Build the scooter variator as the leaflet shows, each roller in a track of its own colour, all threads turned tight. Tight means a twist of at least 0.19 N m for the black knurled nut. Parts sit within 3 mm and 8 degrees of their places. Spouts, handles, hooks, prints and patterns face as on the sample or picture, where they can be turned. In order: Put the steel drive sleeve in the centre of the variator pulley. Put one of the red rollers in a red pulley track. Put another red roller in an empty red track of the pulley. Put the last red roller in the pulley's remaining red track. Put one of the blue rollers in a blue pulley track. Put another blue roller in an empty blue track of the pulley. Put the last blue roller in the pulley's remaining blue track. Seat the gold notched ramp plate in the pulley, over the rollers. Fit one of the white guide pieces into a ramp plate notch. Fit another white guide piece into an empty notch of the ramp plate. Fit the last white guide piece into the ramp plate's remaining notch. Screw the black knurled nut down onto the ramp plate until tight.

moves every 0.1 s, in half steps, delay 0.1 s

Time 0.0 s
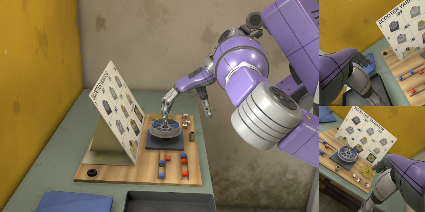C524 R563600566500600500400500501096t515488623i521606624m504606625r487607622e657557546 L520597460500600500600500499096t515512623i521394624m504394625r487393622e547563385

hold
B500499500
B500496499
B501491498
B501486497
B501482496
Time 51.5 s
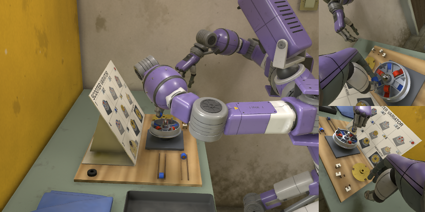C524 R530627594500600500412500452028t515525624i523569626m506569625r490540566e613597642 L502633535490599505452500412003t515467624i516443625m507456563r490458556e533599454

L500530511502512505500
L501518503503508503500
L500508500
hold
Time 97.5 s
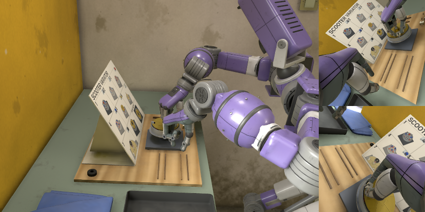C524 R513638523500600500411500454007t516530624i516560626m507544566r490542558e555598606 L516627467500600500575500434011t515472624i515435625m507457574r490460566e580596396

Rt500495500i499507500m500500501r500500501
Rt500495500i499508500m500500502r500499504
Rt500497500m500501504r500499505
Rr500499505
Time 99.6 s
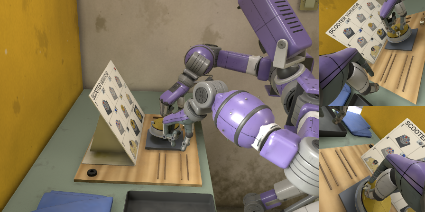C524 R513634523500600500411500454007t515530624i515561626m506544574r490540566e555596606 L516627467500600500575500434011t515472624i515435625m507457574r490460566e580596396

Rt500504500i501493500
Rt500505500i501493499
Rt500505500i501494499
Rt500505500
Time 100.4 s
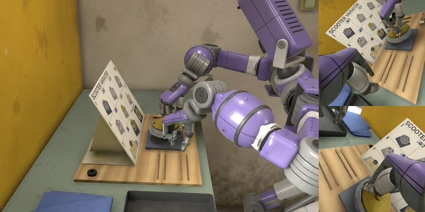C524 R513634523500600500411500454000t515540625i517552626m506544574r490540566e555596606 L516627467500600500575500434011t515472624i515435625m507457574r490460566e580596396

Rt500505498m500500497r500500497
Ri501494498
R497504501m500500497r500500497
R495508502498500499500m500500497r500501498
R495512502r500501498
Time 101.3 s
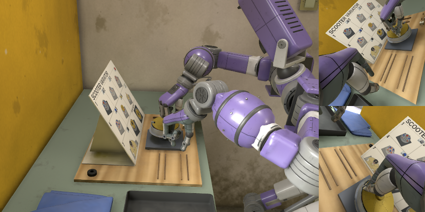C524 R513636523499600499411499454000t514540624i517550625m506544568r490541561e556598607 L516627467499600500575500434011t515472624i515435625m507457574r490460566e580596396

R502526501t501512496i501489496m500500497r500501497
R501530503i502489496
R501534503m500500497r500501497
hold
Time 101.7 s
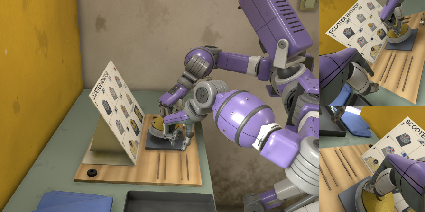C524 R512637523499600499411498454000t514539624i517549625m506544565r490542558e556599607 L516627467499600500575500434011t515472624i515435625m507457574r490460566e580596396

hold
Rm500501498
hold
hold
R502534501
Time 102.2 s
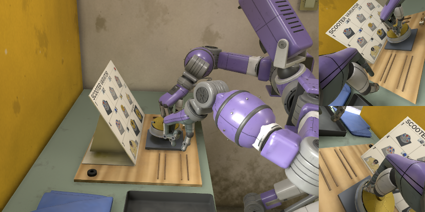C524 R512637523499600499411498454000t514539624i517548625m506545562r490543556e556599607 L516627467499600500575500434011t515472624i515435625m507457574r490460566e580596396

R502536501
R501538503
R501538503t502509498i501496499m500500502r500500501
R502538501t502515496i502489496
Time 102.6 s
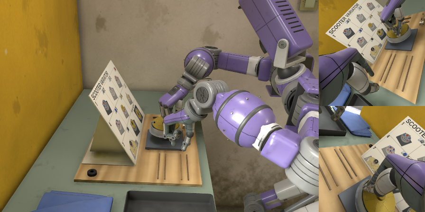C524 R512638523499600499411498454000t514539624i517548625m506545563r490543557e556599607 L516627467499600500575500434011t515472624i515435625m507457574r490460566e580596396

Rt501509498i500496499
R502534501t502511497i501493497
hold
R501532503t503512496i501493497r500499500
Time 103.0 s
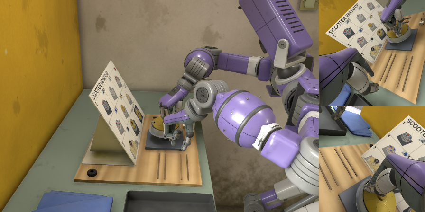C524 R513638523499600499411498454000t513539625i518546624m506545564r490543557e556599607 L516627467499600500575500434011t515472624i515435625m507457574r490460566e580596396

R501522503t503506498i500500499m500499503r500499502e500500500
R501510503t502494500i498513502m500500506r500498506
R500490504t503486500i498522503m500500506r500497507
R501470503i498518501m500500506r500499507
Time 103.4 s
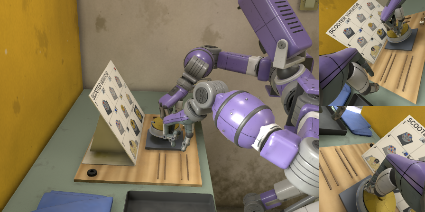C524 R513637523500600500411500454000t514535625i516554626m506545569r490541562e556598607 L516627467500600500575500434011t515472624i515435625m507457574r490460566e580596396

R503466503500490500500t501490500i498518499m500499505
R505476509501480503500i499508499
R506486518501472503500i499504500
R510492524499466502500
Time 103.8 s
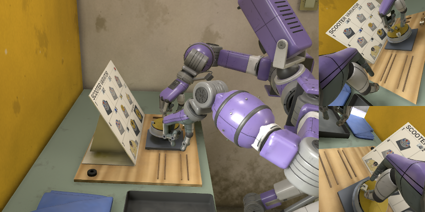C524 R514632525499600500418499443017t515525625i515570626m506544574r490541566e558596610 L516627467500600500575500434011t515472624i515435625m507457574r490460566e580596396

R512496527499462502500
R514498528499462502500
R513502530501462503500e529506534
R513504530501462503500
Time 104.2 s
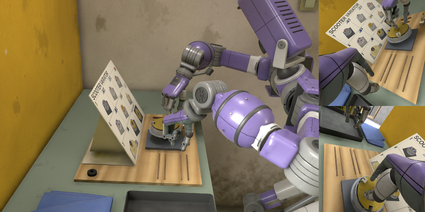C524 R516631531497600500437498422017t515525625i515569626m506544574r490541566e564598617 L516627467500600500575500434011t515472624i515435625m507457574r490460566e580596396

R513504530501464503500
R513504530501464503500
R514506528501462503500
R512506527501462503500
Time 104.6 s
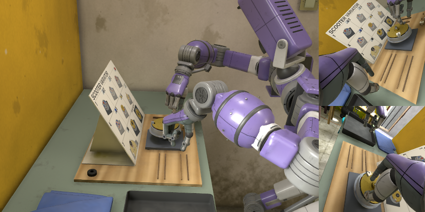C524 R519632537495600499462497408017t515525625i515569626m506544574r490541566e568601622 L516627467500600500575500434011t515472624i515435625m507457574r490460566e580596396

R512508529503462503500
R512508527503462503500
R513508530503464503500
R513508530503464503500
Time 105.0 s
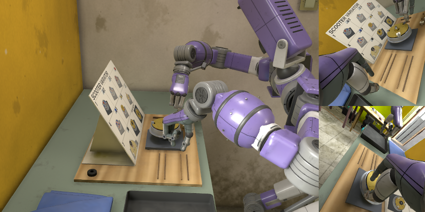C524 R522633544492600499489498401017t515525625i515569626m506544574r490541566e571604624 L516627467500600500575500434011t515472624i515435625m507457574r490460566e580596396

R512508527504462502500
R512510527504462502500e500502500
R512510527503464503500e505502504
R512510527503462503500e500502500
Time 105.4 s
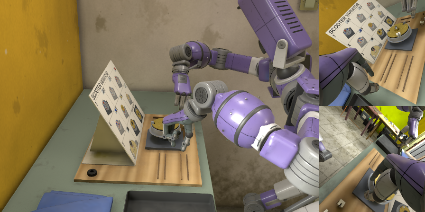C524 R525635550490600499517500401017t515525625i515569626m506544574r490541566e572605624 L516627467500600500575500434011t515472624i515435625m507457574r490460566e580596396

R512512527504462502500
R512512527506462502500
R512512527505464504500
R513512525503464503500
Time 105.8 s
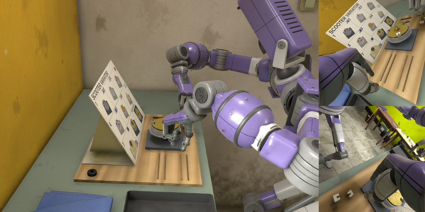C524 R528638556488599498544504410017t515525625i515569626m506544574r490541566e572606624 L516627467500600500575500434011t515472624i515435625m507457574r490460566e580596396

R512512527506464502500
R511514524506464502500
R511516524505464504500
R511518524505462504500e498498499
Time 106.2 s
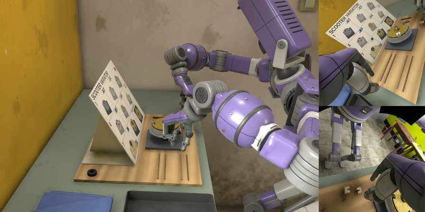C524 R530641561486599498567508426017t515525625i515569626m506544574r490541566e571607624 L516627467500600500575500434011t515472624i515435625m507457574r490460566e580596396

R511518524506462502500
R510518522506464502500
R509520519506464502500
R508522517507464503500
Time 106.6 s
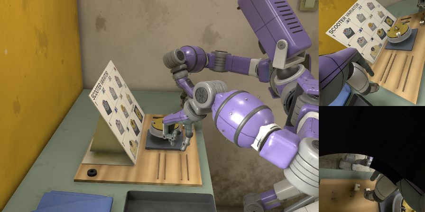C524 R533645566485599497585512448017t515525625i515569626m506544574r490541566e571608623 L516627467500600500575500434011t515472624i515435625m507457574r490460566e580597396

R505520513507464505500
R503516508507466505500e493490495
R503512503506470502500e492478494
R502508501504476502500e492478494
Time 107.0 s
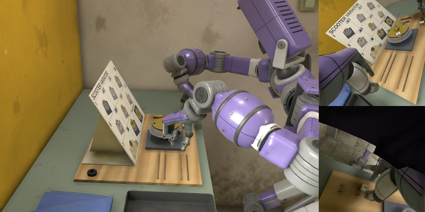C524 R533649568482598497595516472017t515525625i515569626m506544574r490541566e569606622 L516627467500600500575500434011t515472624i515435625m507457574r490460566e580596396

R500504500502488501500e496486498
R500500500502496501500
R500500500
hold
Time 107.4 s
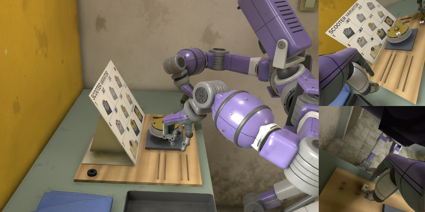C524 R533649568482598498596517478017t515525625i515569626m506544574r490541566e568604621 L516627467500600500575500434011t515472624i515435625m507457574r490460566e580596396

R500502500
R501516498512504503500
R502528496523506503500
R500528496518504503500
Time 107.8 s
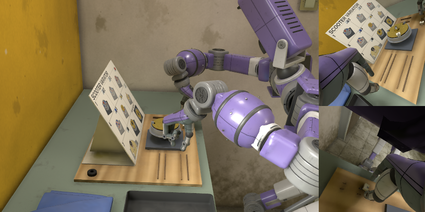C524 R534652568481598506595520478017t515525625i515569626m506544574r490541566e567605620 L516627467500600500575500434011t515472624i515435625m507457574r490460566e580596396

R499520497
R500514500500502500500
R500512500
hold
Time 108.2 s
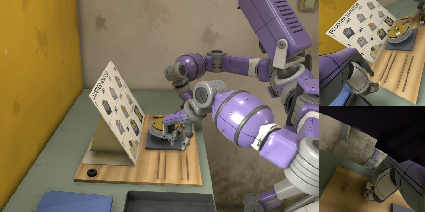C524 R533656568480598509595521477017t515525625i515569626m506544574r490541566e566607619 L516627467500600500575500434011t515472624i515435625m507457574r490460566e580596396

R500502500
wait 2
Rt500506500i500493500
hold
Rt500506500i501493500
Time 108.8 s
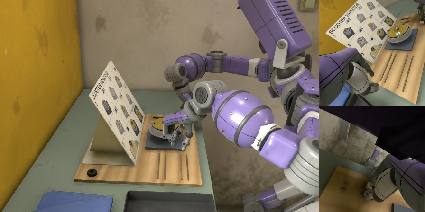C524 R533656568480598509595521477009t515529625i515564626m506544574r490541566e566607619 L516627467500600500575500434011t515472624i515435625m507457574r490460566e580596396

Rt500505500i501493500
Rt500505500i501493500
Rt500505500i501493500
Rt501504499i501494498r500500499
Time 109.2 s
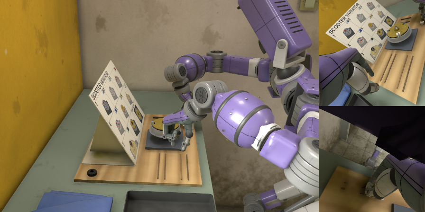C524 R533656568480598509595521477005t515532625i516560627m506544574r490541566e566607619 L516627467500600500575500434011t515472624i515435625m507457574r490460566e580596396

Rt501509497i502490496m500500497r500500497
Rt501514495i502486494
Ri502487495m500500497r500500497
R500494500t501515495i502486495m500500497r500500497
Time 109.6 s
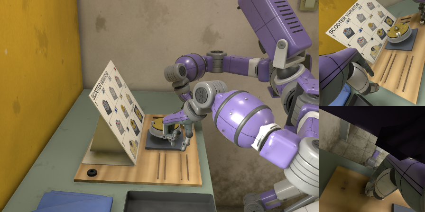C524 R533656568480598509595521477004t515532625i516559626m506544572r490541563e566607619 L516627467500600500575500434011t515472624i515435625m507457574r490460566e580596396

R500482500m500500497
R499474497500504500500t502514496m500500497r500500497
R494468493498512499500
R486466487494522498500m500500497r500501497
